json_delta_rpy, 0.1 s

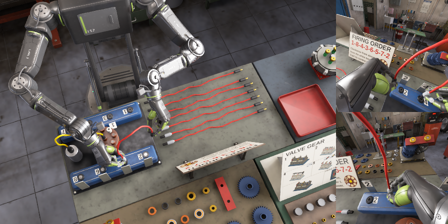R 676 -41 124, 11 69 -72, 99 -16 -1, 3, tips 14 35 124, 15 61 126, 7 45 63, -10 43 56, -22 42 51. L 619 108 194, 49 -52 -70, -73 -69 0, 3, tips 15 -34 124, 16 -58 126, 7 -45 63, -10 -43 55, -22 -42 50. Base. Camera 1074 48 1458, -38 10 -92, 26 97 0

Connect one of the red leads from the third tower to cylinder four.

{"right": {"position": {"x": -1.7, "y": -2.5, "z": -2.3}, "grip": 0.00}, "left": {"grip": 0.00}}
